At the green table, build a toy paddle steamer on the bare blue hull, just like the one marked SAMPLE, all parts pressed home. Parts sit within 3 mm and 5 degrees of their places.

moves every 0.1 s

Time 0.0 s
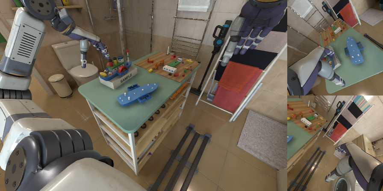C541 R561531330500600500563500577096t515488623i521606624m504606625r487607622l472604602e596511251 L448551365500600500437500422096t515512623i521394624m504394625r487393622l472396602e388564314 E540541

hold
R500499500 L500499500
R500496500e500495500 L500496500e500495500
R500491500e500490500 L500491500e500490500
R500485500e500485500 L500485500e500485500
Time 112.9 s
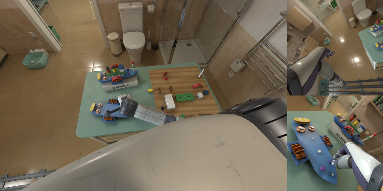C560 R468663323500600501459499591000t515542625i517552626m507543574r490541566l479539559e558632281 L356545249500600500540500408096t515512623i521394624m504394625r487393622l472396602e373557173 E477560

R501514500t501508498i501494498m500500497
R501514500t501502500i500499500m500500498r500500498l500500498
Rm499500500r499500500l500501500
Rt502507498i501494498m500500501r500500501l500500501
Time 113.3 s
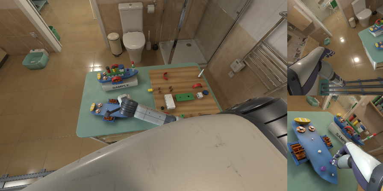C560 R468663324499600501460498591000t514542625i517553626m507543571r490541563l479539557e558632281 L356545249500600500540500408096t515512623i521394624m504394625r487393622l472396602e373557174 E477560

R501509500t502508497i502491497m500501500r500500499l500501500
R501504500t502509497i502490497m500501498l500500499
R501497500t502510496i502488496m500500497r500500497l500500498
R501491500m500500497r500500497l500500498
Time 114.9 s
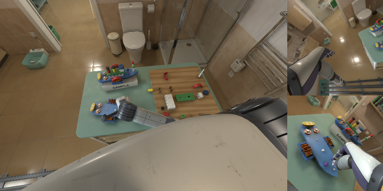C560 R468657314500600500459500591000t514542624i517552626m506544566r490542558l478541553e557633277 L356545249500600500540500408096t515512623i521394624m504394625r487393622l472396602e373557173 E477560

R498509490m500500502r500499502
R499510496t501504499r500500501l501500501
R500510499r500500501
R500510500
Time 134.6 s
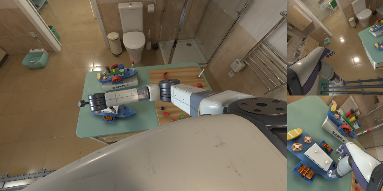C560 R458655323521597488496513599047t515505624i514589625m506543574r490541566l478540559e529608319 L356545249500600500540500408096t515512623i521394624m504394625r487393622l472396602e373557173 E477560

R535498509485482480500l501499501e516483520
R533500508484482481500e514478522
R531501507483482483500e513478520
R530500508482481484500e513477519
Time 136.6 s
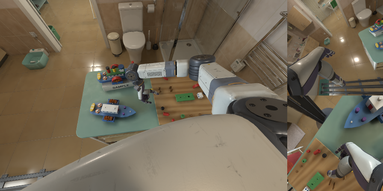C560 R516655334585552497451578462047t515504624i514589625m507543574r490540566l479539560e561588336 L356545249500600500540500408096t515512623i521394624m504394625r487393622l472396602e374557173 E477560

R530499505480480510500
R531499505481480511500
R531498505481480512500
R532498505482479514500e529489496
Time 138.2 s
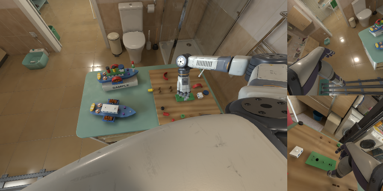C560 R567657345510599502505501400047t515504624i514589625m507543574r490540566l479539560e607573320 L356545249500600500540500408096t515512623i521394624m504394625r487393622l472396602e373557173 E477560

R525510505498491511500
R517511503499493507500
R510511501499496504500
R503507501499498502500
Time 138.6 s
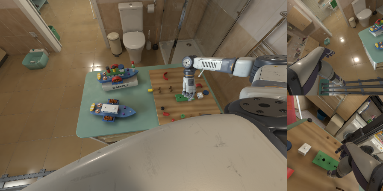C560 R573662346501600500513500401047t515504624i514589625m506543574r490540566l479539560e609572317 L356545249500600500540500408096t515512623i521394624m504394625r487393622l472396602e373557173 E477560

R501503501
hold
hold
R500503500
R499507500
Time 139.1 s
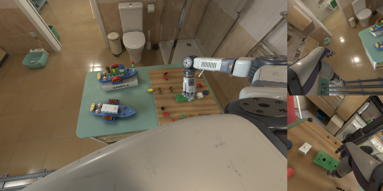C560 R573662346500600500513500401047t515504624i514589625m507543574r490540566l479539560e609573317 L356545249500600500540500408096t515512623i521394624m504394625r487393622l472396602e373557173 E477560

R499512500500499500500
R500515500
R500515499
R499514499t500505500i500494500
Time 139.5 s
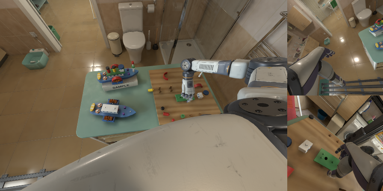C560 R573667346500600500514500401047t515504624i514589625m506543574r490540566l479539560e607575318 L356545249500600500540500408096t515512623i521394624m504394625r487393622l472396602e373557173 E477560

R500511500
R500508500t500505500
R500504500t500504500i501495500
R500502500t500504500i501495500
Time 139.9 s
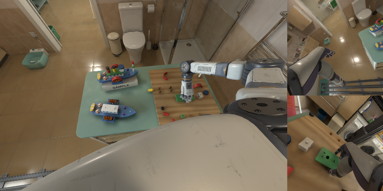C560 R573671346500600500514500401039t515509624i515583625m506543574r490540566l479539560e606577318 L356545249500600500540500408096t515512623i521394624m504394625r487393622l472396602e373557173 E477560

Rt500504500i500495500
Rt500504500i500495500
Rt500505500i500495500m500500499
Rt501516499i502484498m500500497r500500497l500500498
Rt502527496i503474495
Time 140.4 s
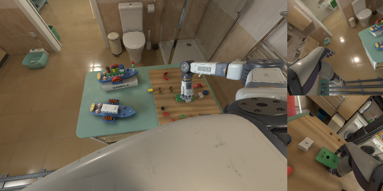C560 R573671346500600500514500401034t515512625i515578625m507543573r490540565l479539559e606577318 L356545249500600500540500408096t515512623i521394624m504394625r487393622l472396602e373557173 E477560

Rt502529494i503472493m500500497l501500497
Rt502531493i503470492m500500497r500500497l501501497
R500497500m500500497
R500491500m500500497r500500497l500500498
R497482500m500500497r500500497l500500498
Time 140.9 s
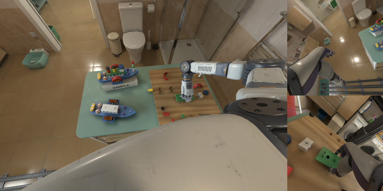C560 R573670346500600500514500401033t515513624i515578625m507543569r490540561l479540555e606577318 L356545249500600500540500408096t515512623i521394624m504394625r487393622l472396602e373557173 E477560

R493473498500501500500
R483467496m500500497r500501497l500501498
R470465494500502500500
R457469492500502500500
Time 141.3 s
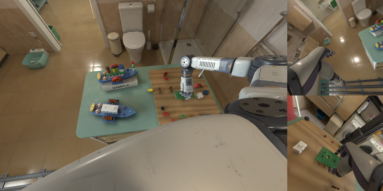C560 R569660345500600500513500401033t515513624i514578625m507543566r491541558l479540553e608573318 L356545249500600500540500408096t515512623i521394624m504394625r487393622l472396602e373557173 E477560

R448477490500503500500m500501498r499501498l500501498
R443484489500503500500e480507516
R441490488500503500500e475510518
R440493488500503500500e471513519
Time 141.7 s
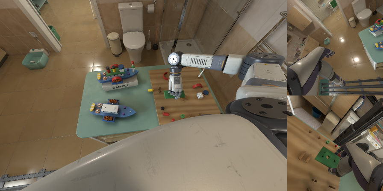C560 R546651340501600501509501400033t515513624i514578625m507544563r490542556l478541551e602575323 L356545249500600500540500408096t515512623i521394624m504394625r487393622l472396602e374557173 E477560

R440497487499503500500e468516518
R440499488499504501500
R439500488500504501500
R439500488500504501500
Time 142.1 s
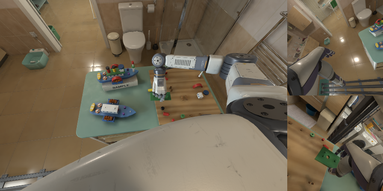C560 R523650335500600500504500400033t515513624i514578625m507544563r490542556l478541551e588581329 L356545249500600500540500408096t515512623i521394624m504394625r487393622l472396602e373557173 E477560

R439499488500504500500
R439499488500504500500
R439500488500503500500e452511511
R439500487500503501500e452509509
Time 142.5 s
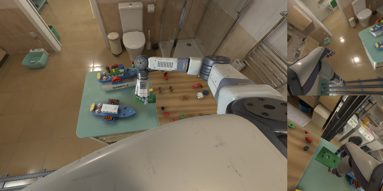C560 R499650330501600500499500400033t515513624i514578625m507544563r490542556l478541551e571587334 L356545249500600500540500408096t515512623i521394624m504394625r487393622l472396602e373557173 E477560

R439500487500503501500e450508506
R440500488500504501500e449508503
R440501488
R441502488500503500500
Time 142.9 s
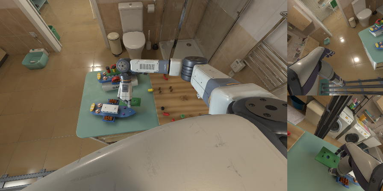C560 R479650326501600499495499400033t515513624i514578625m507544563r490542556l478541551e551590335 L356545249500600500540500408096t515512623i521394624m504394625r487393622l472396602e373557173 E477560

R443502488501503501500
R448503489
R454504491501502501500
R463505493
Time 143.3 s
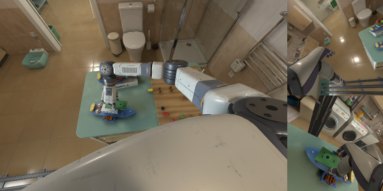C560 R456651321500600500492500400033t515513624i514578625m507544563r490542556l478541551e532592332 L356545249500600500540500408096t515512623i521394624m504394625r487393622l472396602e374557173 E477560

R470506494
R479508495
R488509497
R495508499
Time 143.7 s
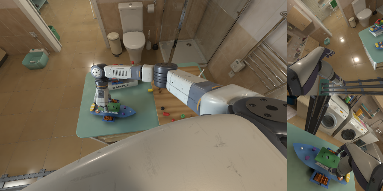C560 R446654319500600500491500400033t515513624i514578625m507544563r490542556l478541551e522593329 L356545249500600500540500408096t515512623i521394624m504394625r487393622l472396602e374557173 E477560

hold
hold
hold
R500500500t501530493m500501499r500501500l500501500
R500500500499501500500
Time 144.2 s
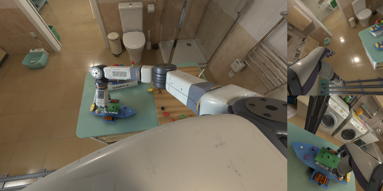C560 R446655319500600500491500400033t515513624i514578625m507545563r490542556l478541551e522593328 L356545249500600500540500408096t515512623i521394624m504394625r487393622l472396602e373557173 E477560

R500501501
R500502502498501499500
R500503502
R500504501499500500500e497498500
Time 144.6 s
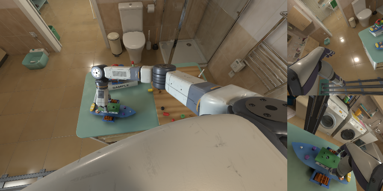C560 R446656319501600498490498400034t514513624i514578625m507545562r490543556l478542551e521593328 L356545249500600500540500408096t515512623i521394624m504394625r487393622l472396602e373557173 E477560

R500504500
R500504500
R500505500
R500506500
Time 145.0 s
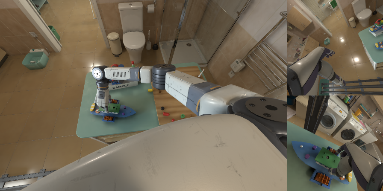C560 R446658319500600498490498400034t514513624i514578625m507545562r490543556l478542551e521593328 L356545249500600500540500408096t515512623i521394624m504394625r487393622l472396602e374557173 E477560

R500505500
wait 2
Rt501523496i503477495
Rt500508499i501492499
Rt500499500i500501500
Rt500497500i500503500
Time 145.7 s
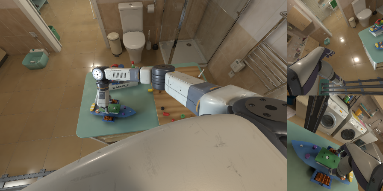C560 R446659319500600498490498400035t514512624i515579625m507545562r490543556l478542551e520594327 L356545249500600500540500408096t515512623i521394624m504394625r487393622l472396602e374557173 E477560

Rt500495500i500505500
Rt501492500i500510500m500499505r500500503l501498502
Rt501494500i500508500m500498507r500499504l500499503
Rt501498500i500504500m500499508r500498507l500499504
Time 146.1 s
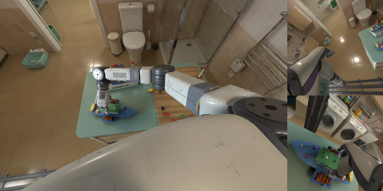C560 R446659319500600498490498400046t514505624i514588625m507544566r490542558l478541553e520594327 L356545249500600500540500408096t515512623i521394624m504394625r487393622l472396602e374557173 E477560

R500498500m500500506r500499504l500499503
R500493500m500500505r500501503l501497504
R501487501500501500500t500494500i500506500r500500502l501498503
R508481506500506502500t500493500i500507500r500500502l501499503
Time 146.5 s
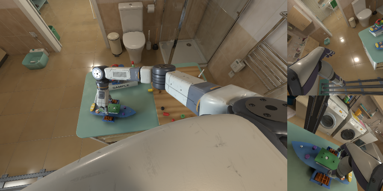C560 R446657319500600498490498401047t515504624i514589625m507543573r490542563l479538557e521593328 L356545249500600500540500408096t515512623i521394624m504394625r487393622l472396602e374557173 E477560

R517478512500512504500
R528480521501518505500r500500502
R535485525502521506500r500499501l500501501
R538490527503524507500r500499501e569500508
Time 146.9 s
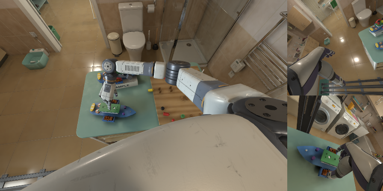C560 R455649326494600500470498405056t515499624i514595625m507543574r490541566l479539559e539593333 L356545249500600500540500408096t515512623i521394624m504394625r487393622l472396602e374557173 E477560

R537494525503525508500e569499502
R534496523504526507500
R532498522504526507500
R530499521505526507500
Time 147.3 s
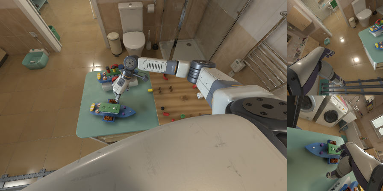C560 R468647336486599509439499420056t515499624i514595625m507543574r490540566l479539560e564592333 L356545249500600500540500408096t515512623i521394624m504394625r487393622l472396602e373557173 E477560

R530499520505526506500
R529500519506526505500
R527500519507525504500
R526501518508525504500
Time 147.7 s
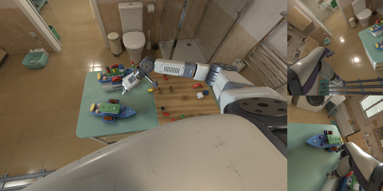C560 R479647345484596522416499446056t515499624i515595625m507543574r490540566l479539560e582591327 L356545249500600500540500408096t515512623i521394624m504394625r487393622l472396602e373557173 E477560

R526500518508526504500
R525501517508526503500
R524500517508526502500
R524501517508526501500
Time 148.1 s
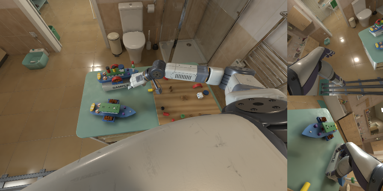C560 R489647352491593537403499478056t515499624i515595625m507543574r490540566l479539560e594590321 L356545249500600500540500408096t515512623i521394624m504394625r487393622l472396602e373557173 E477560

R523500517508526501500
R523501518509526500500
R523500518509526500500
R523501519509526499500
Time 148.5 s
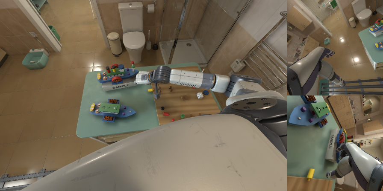C560 R499647359504588547401499512056t515498624i515595625m507543574r490540566l479539560e599594314 L356545249500600500540500408096t515512623i521394624m504394625r487393622l472396602e373557173 E477560

R523501519508526498500
R523501519508527496500
R523501520508527496500
R523501520508526495500
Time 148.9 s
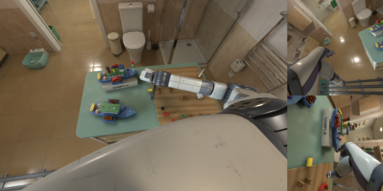C560 R508647367524582551411498545056t515498624i515595625m507543574r490540566l479539560e597601309 L356545249500600500540500408096t515512623i521394624m504394625r487393622l472396602e373557173 E477560

R524502520507526494500
R524502521506527494500
R525503522506527494500e478514503
R526503523505527493500e477511506
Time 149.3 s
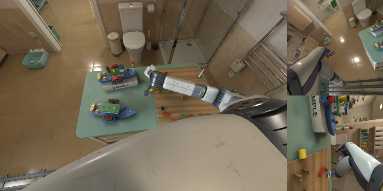C560 R517647374544577547428499570056t515498624i515595625m507543574r490540566l479539560e591608308 L356545249500600500540500408096t515512623i521394624m504394625r487393622l472396602e373557173 E477560

R526504523505526492500
R527506525504526492500
R528508526503526492500
R529510526502525492500
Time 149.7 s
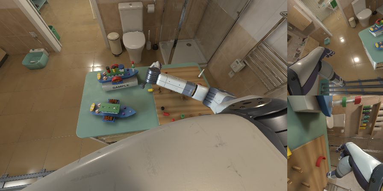C560 R528649383565569532456499590056t515498624i515595625m507543574r490540566l479539560e582611310 L356545249500600500540500408096t515512623i521394624m504394625r487393622l472396602e373557173 E477560

R529513526502524492500
R527517524501522492500
R524520521501519493500
R518522516500515495500
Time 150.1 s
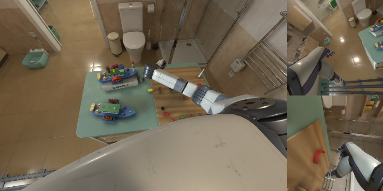C560 R541655392579561509489499599056t515498624i515595625m507543574r490540566l479539560e571613314 L356545249500600500540500408096t515512623i521394624m504394625r487393622l472396602e373557173 E477560

R512523511500511496500
R506519506500508497500
R502515503500505498500
R500508501
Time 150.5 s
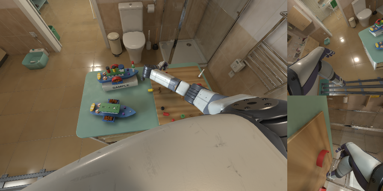C560 R544662395582557499501500600056t515498624i515595625m507543574r490540566l479539560e563613315 L356545249500600500540500408096t515512623i521394624m504394625r487393622l472396602e373557173 E477560

hold
hold
hold
R500503500
